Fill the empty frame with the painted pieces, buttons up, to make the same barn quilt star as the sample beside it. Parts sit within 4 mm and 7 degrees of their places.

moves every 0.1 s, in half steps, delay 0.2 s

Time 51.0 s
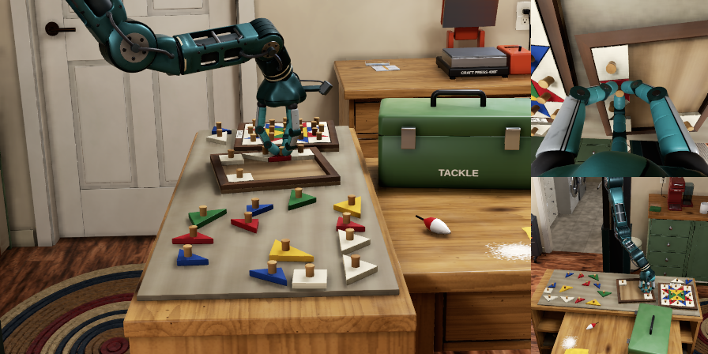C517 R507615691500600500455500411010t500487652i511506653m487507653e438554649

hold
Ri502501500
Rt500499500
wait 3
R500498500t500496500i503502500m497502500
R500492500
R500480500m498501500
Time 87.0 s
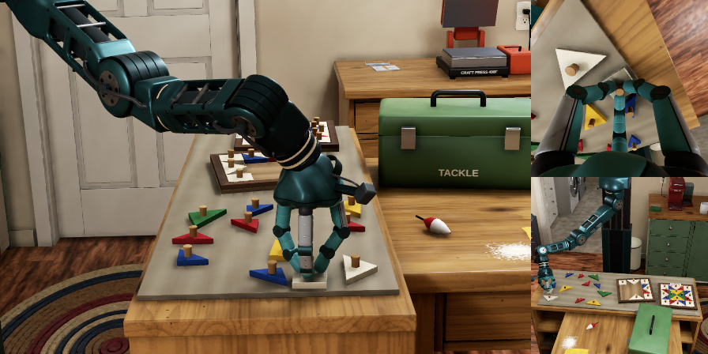C517 R513617537499600500407499464012t500486652i513507652m488507652e450559577

Rt500501499i497499498m502499498
Rt500504498i493496496m507496496
Rt500505497i492496495m508496495
Ri493496496
hold
hold
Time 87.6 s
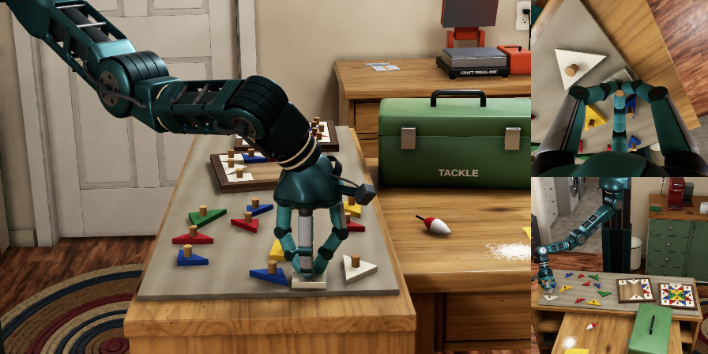C517 R513617537499600500407499464008t500488652i511506652m489506652e450559577

R500478500
R500456504m506496497
R500446520
R503452540500498500500
R505468563500496500500
R506486581500494500500
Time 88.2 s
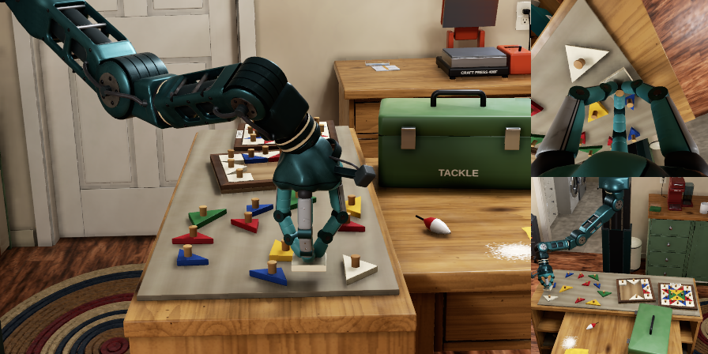C517 R513608539500600500407500464008t500488652i511506652m489506652e450562580

R507496597500494500500
R506498605502494500500
R508500609502494500500
R508500609
R508500609500494500500
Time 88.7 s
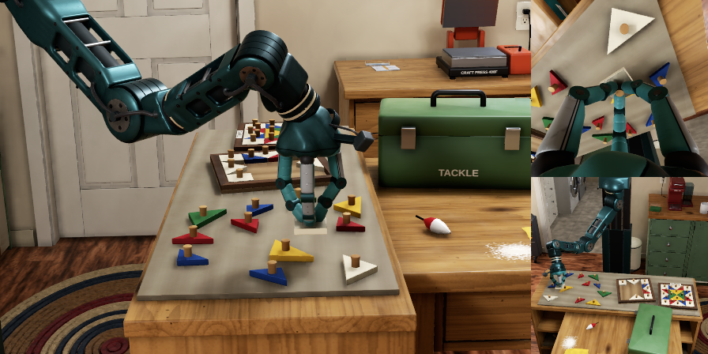C517 R514605563500600500409500459008t500488652i511506652m489506652e449575594

R508500609500494502500
R508500609502494502500
R508500609502494500500
R506500607500494500500
R506500607500494500500
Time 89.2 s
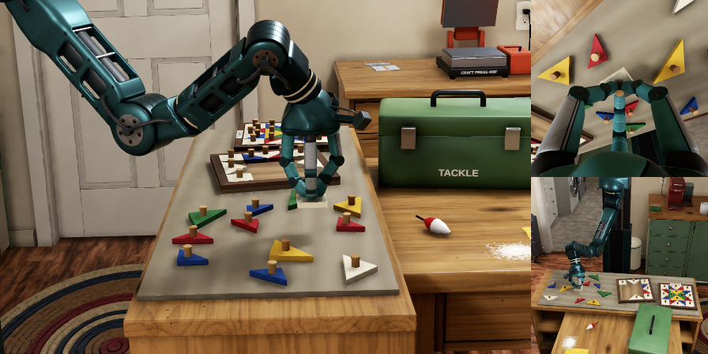C517 R517605592500600500411500454008t500488652i511506652m489506652e449582609

R508500609
R508500609502496500500
R508500609502494500500
R508500607500494500500
R508500607500494500500
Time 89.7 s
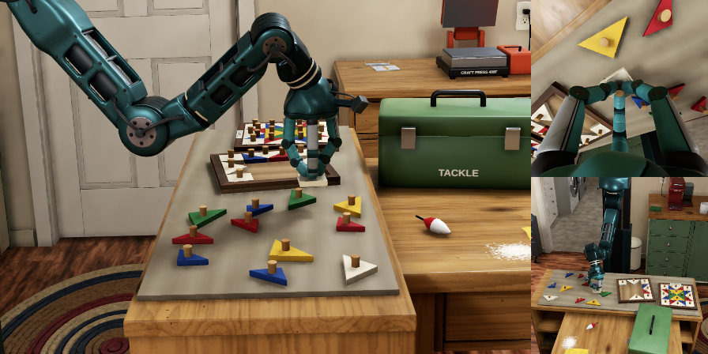C517 R518605622500600500413500450008t500488652i511506652m489506652e450585623

R508500607502494498500
R507502597502494498500
R506504583500494500500
R505506563500496500500
R503508544
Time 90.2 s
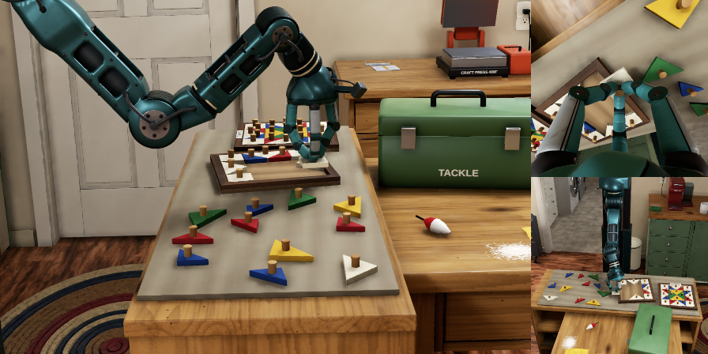C517 R520606649500600500416500445008t500488652i511506652m489506652e451585636

R502506526
R501504516
hold
hold
hold
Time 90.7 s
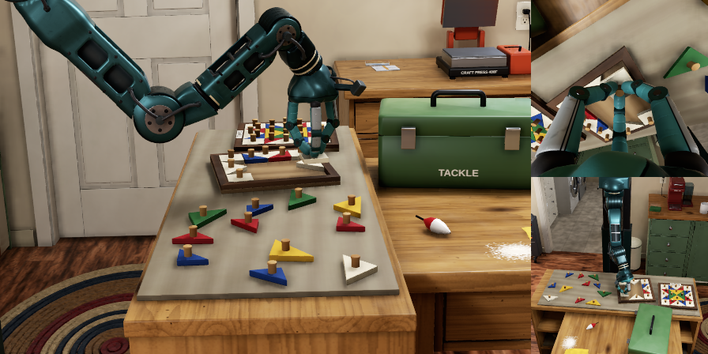C517 R521607658500600500417500444008t500488652i511506652m489506652e451584639

R500500500500498500500
hold
hold
R500512500
R500524500500498500500
R498530498
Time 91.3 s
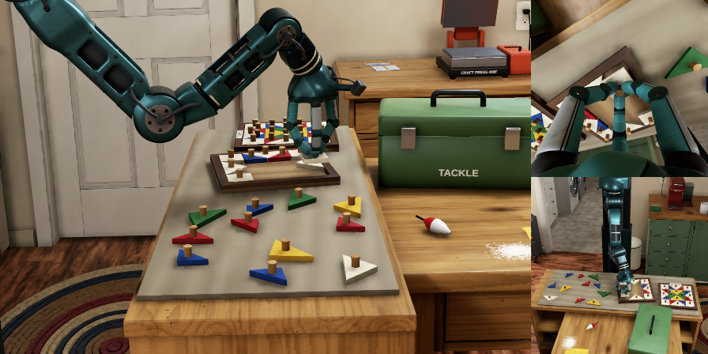C517 R521607658500600500417500444008t500488652i511506652m489506652e451584639

R498526498
R500522498t500505497i495496497m506495497
R502516500i495496497m506495497
R504510500i494496497m506495497
R502506498i494496497m505495497
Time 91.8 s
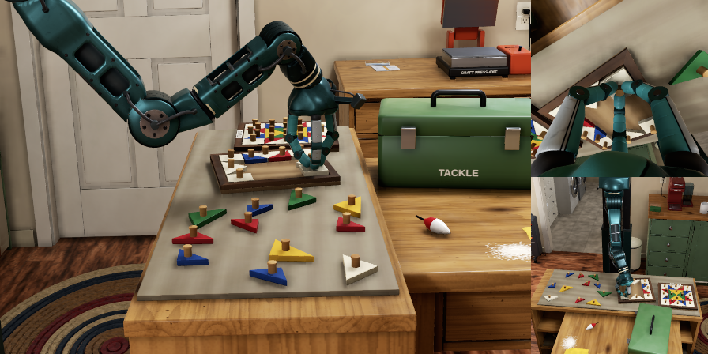C517 R521614658500600500418500443008t500488652i511506652m489506652e448586639

Ri494496497m505495497
Ri494496497m505495497
Ri495496497m505495497
Ri495496497m505495497
Rt500504499i496497498m504496498
Rt500501499i499499499m501499499
Rt500499500i501500500m499500500
Rt500499500i501501500m499501500
Rt500499500
hold
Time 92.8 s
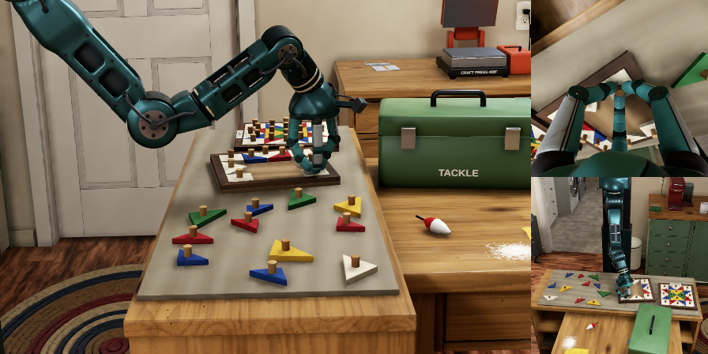C517 R521615658500600500418500443011t500486652i512507652m488507652e448586639

hold
R500498500t500496500i504502500m496502500
R500492500
R500480500t500497500
R500468498i502501500m498501500
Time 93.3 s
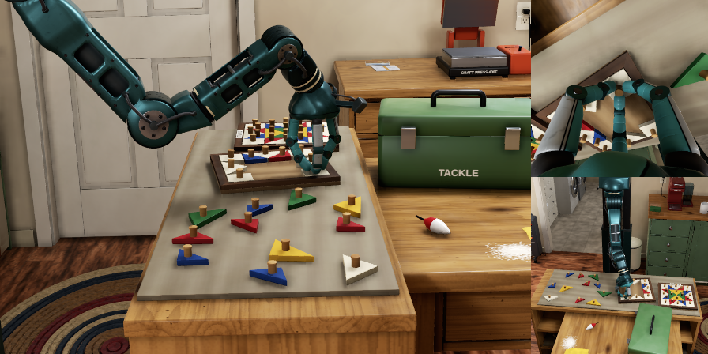C517 R521614658500600500418500443017t500483652i514508652m486508652e448586639

R501458482500506500500t500499500
R503458460500514500500
R505472434500518500500
R506490416500522500500
R506500400500524502500i501500500m499500500
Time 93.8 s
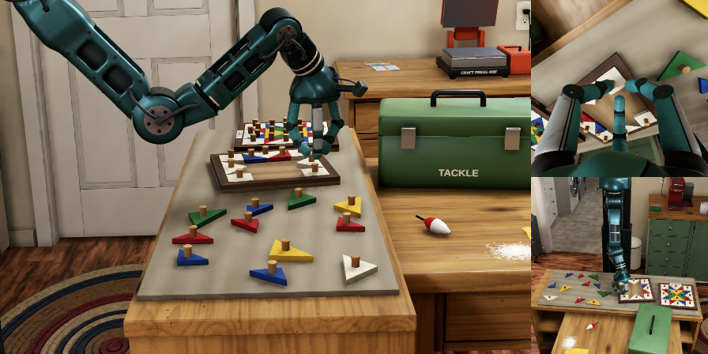C517 R522605650501600500414501450021t500481652i516509652m484509652e451584636

R506500390500524500500
R509500388500524500500
R509500388500526500500
R509500388498526500500
R507500388498524500500
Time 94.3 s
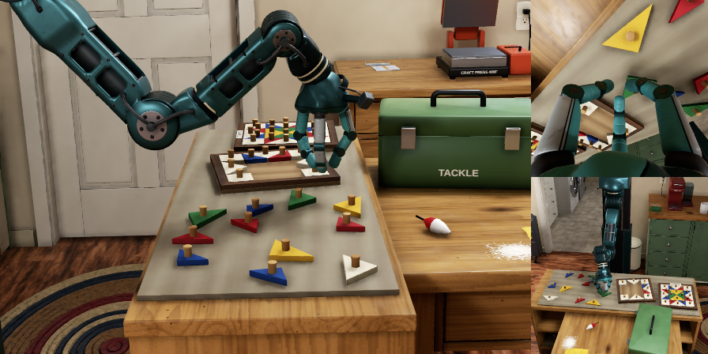C517 R524605621500600501404500471022t500481652i517510652m483510652e452583623

R509500386500524500500
R509500386500524500500
R509500388498526500500
R509498388498526500500
R509498388498524500500
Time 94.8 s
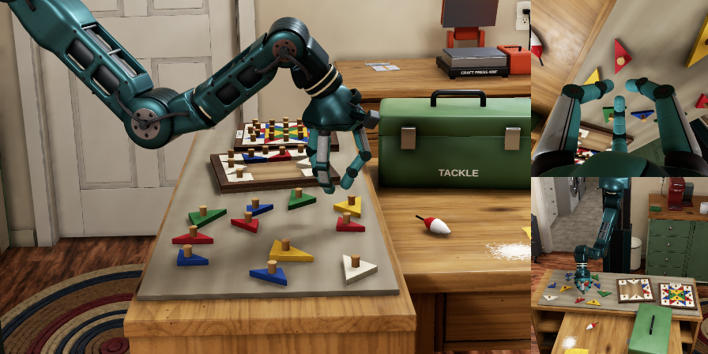C517 R526605591500600501400500494022t500481652i517510652m483510652e454579610

R507500388498524500500
R507500388500524500500
R508500390500524498500
R508500400498524498500
R504502416498522500500
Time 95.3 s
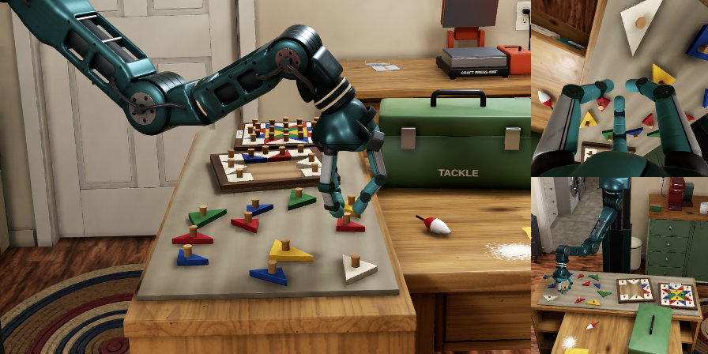C517 R528605561500600501401500516022t500481652i517510652m483510652e457568595

R505504436498518500500
R504508452498514498500
R502508472498508498500
R501504484
hold
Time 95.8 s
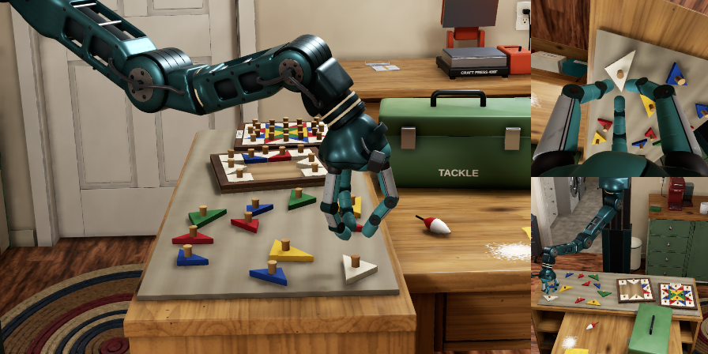C517 R529607545500600500405500531022t500481652i517510652m483510652e459559588

R500500498500500500500
hold
hold
hold
R500516502
R500530502
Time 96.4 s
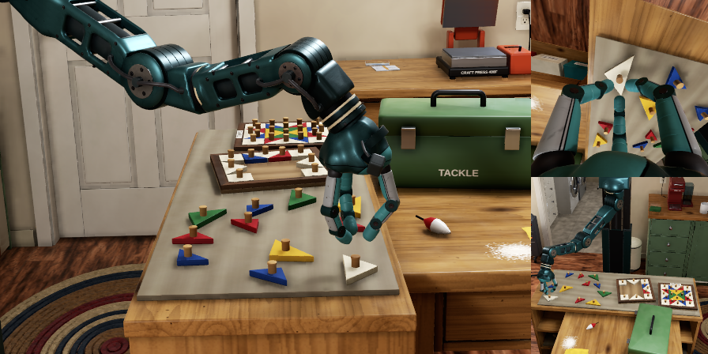C517 R529607544500600500405500531022t500481652i517510652m483510652e459558587

R500536502
R502532500t500502500i498499500m502499500
R500528500t500504500i496498500m504498500
R500520500
R500512502t500504500i496498500m504498500
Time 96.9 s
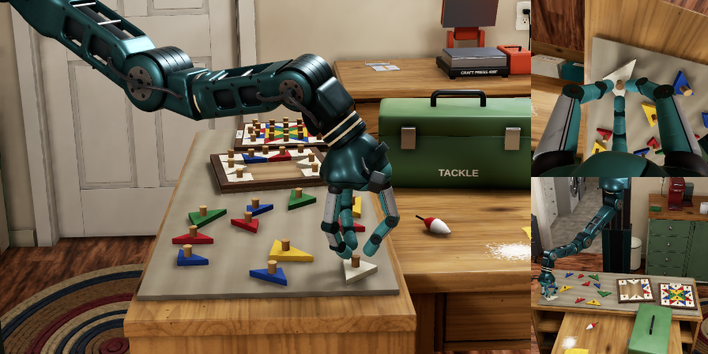C517 R530614544500600500405500531020t500482652i516509652m484509652e459559587

R500506500t500504500i496498500m504498500
Rt500504500i496498500m504498500
R500500500t500504500i496498500m504497500
Rt500501499i497498498m503498498
Rt500504497i493496495m507496495
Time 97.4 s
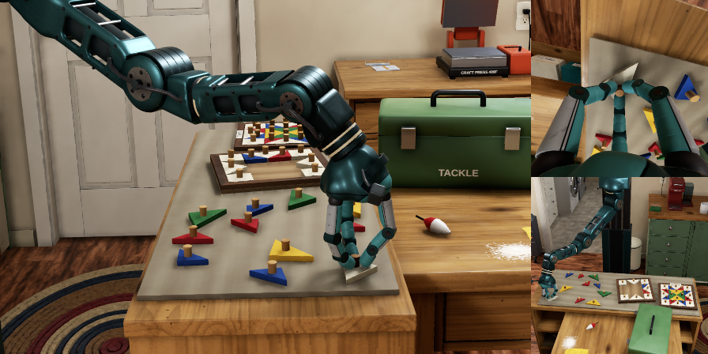C517 R530617544500600500405500531010t500487653i512507653m488507653e459559587

Rt500505497i492496495m508496495
Ri493496496
hold
hold
R500496500
R500484500e500484500
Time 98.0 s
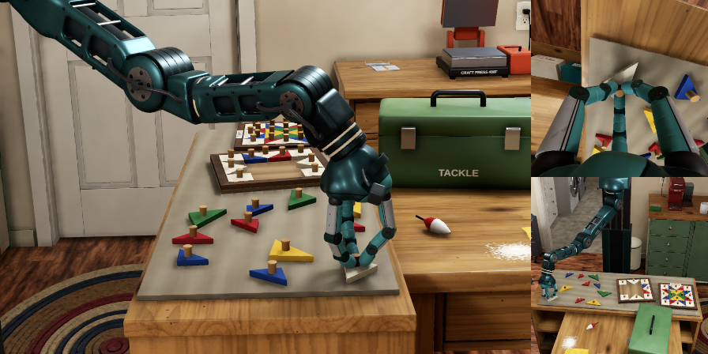C517 R530617544500600500405500531008t500488652i511506652m489506652e459559588

R500468500e500466500
R500452500e500454500
R498446500e500454500
R500446500e500456500
R500456500e500458500
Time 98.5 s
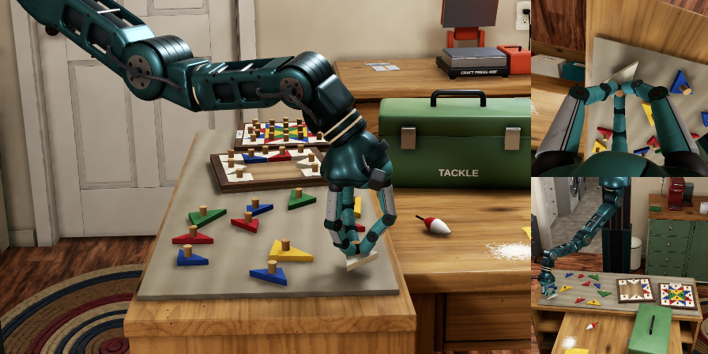C517 R530609544500600500405500531008t500488652i511506652m489506652e459551587

R500458500e500458500
R500458502e500458500
R500462500e500458500
R500474500e500460500
R500488500e500476500
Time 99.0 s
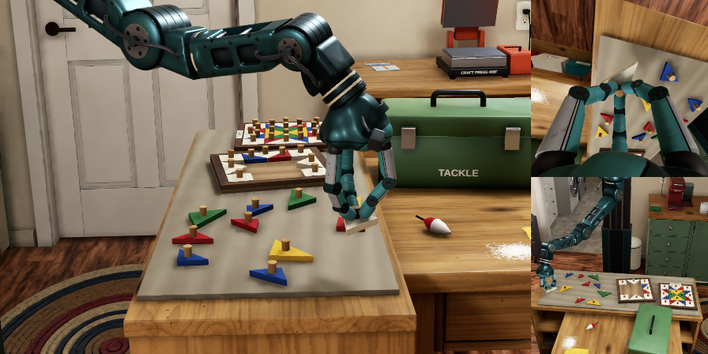C517 R530597544500600500405500531008t500488652i511506652m489506652e459540587

hold
hold
hold
hold
R495500516500490500500
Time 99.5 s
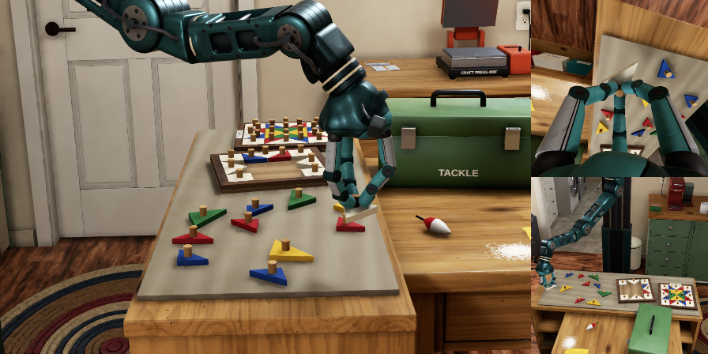C517 R530595544500600500405500531008t500488652i511506652m489506652e459537587

R491502533500480500500
R488506553500472500500
R485506567500466500500
R482508581500462500500
R479510587500460500500
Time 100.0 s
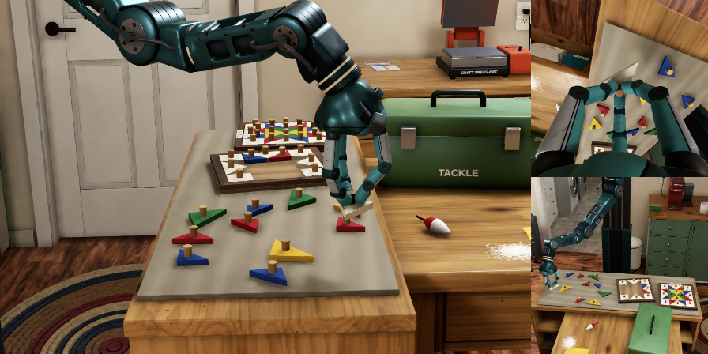C517 R528595552501600500401501516008t500488652i511506652m489506652e455546593

R477510589500462502500
R479510591502462502500
R479510589502460502500
R479510589502460500500
R479510589500462500500
